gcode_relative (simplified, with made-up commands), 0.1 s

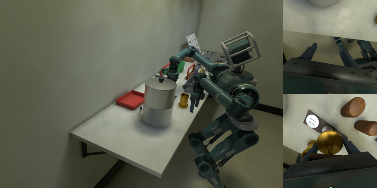R 451 -147 941, 0 -1 -100, 40 -92 1, 80. L 341 213 947, 0 -1 -100, -55 -84 1, 81. Base. Camera 701 1349 1574, -1 -90 -44, -100 -2 6

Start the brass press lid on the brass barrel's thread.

T1 G91 G1 X-19.3 Y13.1 Z-0.2 A0.1 B-0.1 C6.8 S67.1
T2 G91 G1 X0.1 Y1.3 Z-0.1
